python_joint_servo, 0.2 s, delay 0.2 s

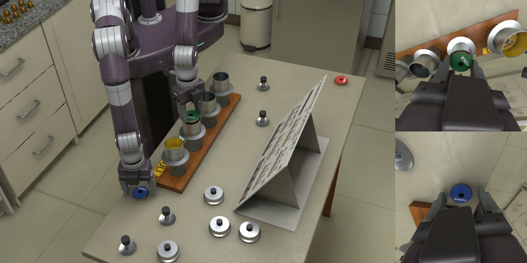R joints 27 48 35 83 -1 15 13, 398 -366 20, -1 0 -100, -64 -77 0, 76. L joints -47 31 26 89 0 34 47, 344 -114 165, -1 0 -100, 1 -100 0, 50. Torso joints 831. Base. Camera 1329 -721 1137, -62 40 -67, 59 81 -7
right.servo_j([0.479, 0.830, 0.610, 1.448, -0.020, 0.255, 0.233])
right.gripper.move(0.076)
left.servo_j([-0.816, 0.549, 0.457, 1.549, 0.005, 0.591, 0.818])
left.gripper.move(0.050)
torso.move(0.831)
base.move(0.000, 0.000, 0.000)

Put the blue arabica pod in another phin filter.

right.servo_j([0.479, 0.830, 0.612, 1.449, -0.019, 0.250, 0.233])
left.servo_j([-0.816, 0.565, 0.465, 1.544, 0.007, 0.572, 0.816])
left.gripper.move(0.044)
base.move(0.000, 0.000, -0.001)
